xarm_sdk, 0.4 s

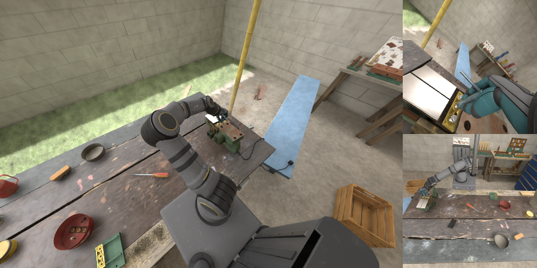R 376 -343 974, -1 -10 -100, -19 -98 10, 2, tips 13 32 104, 20 48 106, 5 45 105. Base. Head -38 52. Camera -1 112 1559, 49 -39 -78, -62 -78 0
arm.set_servo_cartesian([376.3, -342.9, 973.6, 174.5, -0.3, -11.1])
arm.set_gripper_position(22)
arm.move_thumb(12.7, 32.0, 103.7)
arm.move_index(19.7, 48.2, 105.9)
arm.move_middle(5.1, 45.0, 104.7)
base.move(0.0, 0.0, 0.0)
head.move(-38.3, 51.5)

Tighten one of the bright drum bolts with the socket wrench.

arm.set_servo_cartesian([376.6, -342.2, 973.6, 169.8, -1.1, -11.1])
arm.set_gripper_position(0)
arm.move_thumb(14.2, 40.1, 100.9)
arm.move_index(18.3, 39.6, 102.6)
arm.move_middle(5.5, 45.3, 104.5)
base.move(0.2, 0.0, 0.0)
head.move(-38.2, 51.5)
